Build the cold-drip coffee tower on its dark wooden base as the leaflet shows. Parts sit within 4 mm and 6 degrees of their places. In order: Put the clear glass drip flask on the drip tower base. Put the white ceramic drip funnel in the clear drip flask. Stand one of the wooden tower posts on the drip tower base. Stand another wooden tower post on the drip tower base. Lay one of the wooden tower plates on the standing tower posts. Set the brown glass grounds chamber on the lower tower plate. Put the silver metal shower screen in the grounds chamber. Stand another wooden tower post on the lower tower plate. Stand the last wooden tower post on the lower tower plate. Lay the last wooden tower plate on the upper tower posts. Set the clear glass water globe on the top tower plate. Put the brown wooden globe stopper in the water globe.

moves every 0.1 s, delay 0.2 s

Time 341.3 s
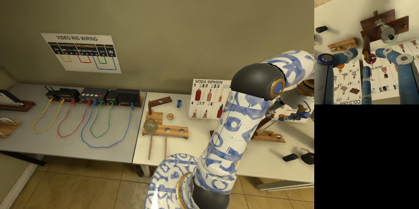C551 R634610333501600501438500579041t500471646i525514646m475514646e556544306

R454507517
R451511518e469491488
R450511519500499501500e472493489
R450512519e475494488
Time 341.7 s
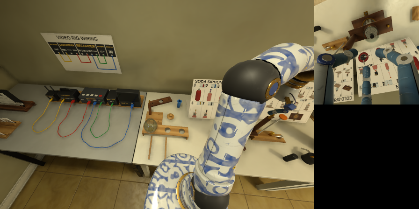C551 R618607338502600501438500579041t500471646i525514646m475514646e545539300

R450512518
R450511518
R451511518
R451511519e481501496
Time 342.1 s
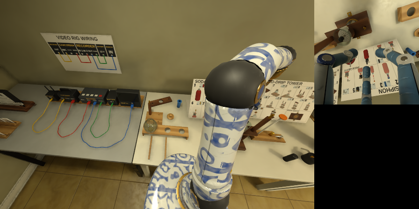C551 R596613346502600501438500578041t500471646i525514646m475514646e534536294

R450511519e479503499
R450512518500499501500e481503499
R451512517e482504501
R451511518500500501500e481506503
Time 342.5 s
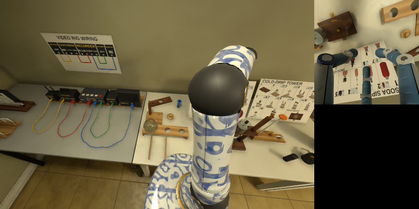C551 R574618354502600501438500578041t500471646i525514646m475514646e525536290

R450511519e481508504
R450511518e480509505
R451511518500499501500e480510506
R451511518e480512507
